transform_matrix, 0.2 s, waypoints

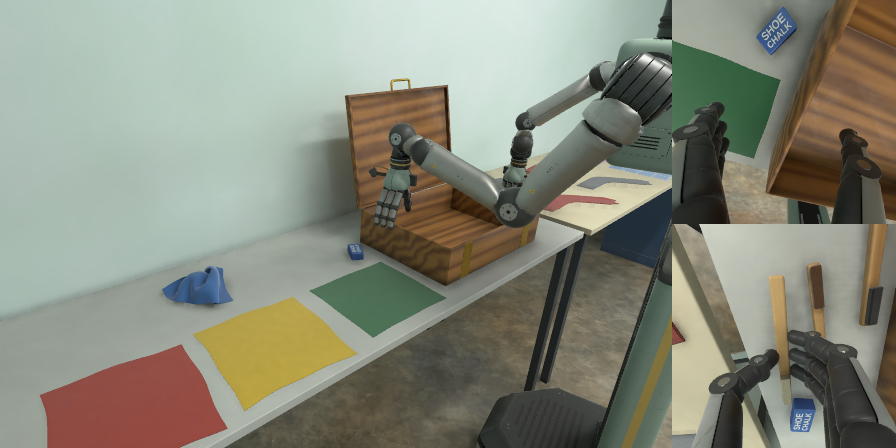R 433 -464 53, 0 1 -100, 35 94 1, 9, tips 0 -15 145, 23 13 147, 0 12 147, -23 12 147. L 601 189 168, 0 0 -100, 0 -100 0, 126, tips 0 76 145, 23 -74 147, 0 -74 147, -23 -74 147. Base. Camera 28 1307 684, 53 -75 -41, -81 -58 2
right matrix: -0.936 0.352 0.003 0.433 0.352 0.936 0.006 -0.464 -0.001 0.007 -1.000 0.053; gripper: 0.009; thumb: 0.000 -0.015 0.145; index: 0.023 0.013 0.147; middle: 0.000 0.012 0.147; ring: -0.023 0.012 0.147
left matrix: 1.000 0.000 -0.002 0.601 0.000 -1.000 0.002 0.189 -0.002 -0.002 -1.000 0.168; gripper: 0.126; thumb: 0.000 0.076 0.145; index: 0.023 -0.074 0.147; middle: 0.000 -0.074 0.147; ring: -0.023 -0.074 0.147
base: 0.000 0.000 0.000

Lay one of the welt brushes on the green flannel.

right matrix: -0.936 0.353 0.003 0.433 0.353 0.936 0.007 -0.464 0.000 0.007 -1.000 0.058; gripper: 0.000; thumb: 0.000 -0.005 0.141; index: 0.023 0.007 0.145; middle: 0.000 0.007 0.145; ring: -0.023 0.007 0.145
left matrix: 1.000 0.000 -0.001 0.601 0.000 -1.000 0.001 0.189 -0.001 -0.001 -1.000 0.168
